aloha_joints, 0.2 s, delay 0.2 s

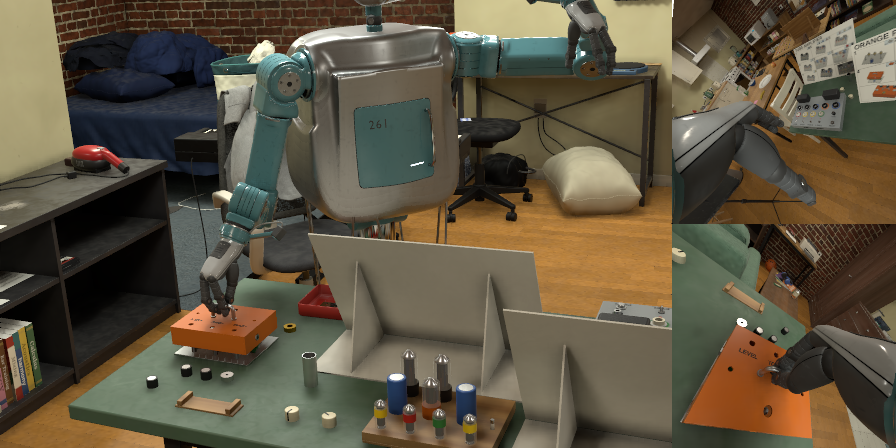R joints -4 13 28 117 -10 -87 42, 329 -507 88, -1 -1 -100, 40 -92 0, 0, tips 15 41 124, 24 49 125, 6 50 125. L joints 82 58 -29 119 76 -115 45, 415 315 492, 0 0 -100, -100 0 0, 96, tips 15 12 123, 21 -106 124, 4 -106 125. Torso joints 388. Base. Camera 1996 -953 807, -88 37 -31, 41 91 -6
[1.427, 1.015, -0.500, 2.081, 1.326, -2.010, 0.779, 1.00, 0.015, 0.012, 0.123, 0.021, -0.106, 0.124, 0.004, -0.106, 0.125, -0.078, 0.219, 0.482, 2.036, -0.174, -1.519, 0.726, 0.00, 0.015, 0.041, 0.124, 0.024, 0.049, 0.125, 0.006, 0.050, 0.125, 0.388, 0.000, 0.000, 0.000]

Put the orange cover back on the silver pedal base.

[1.426, 1.016, -0.499, 2.082, 1.327, -2.010, 0.779, 1.00, 0.015, 0.012, 0.123, 0.021, -0.106, 0.124, 0.004, -0.106, 0.125, -0.091, 0.204, 0.477, 2.002, -0.186, -1.469, 0.739, 0.00, 0.019, 0.054, 0.120, 0.021, 0.041, 0.122, 0.006, 0.047, 0.123, 0.388, 0.000, 0.000, 0.000]
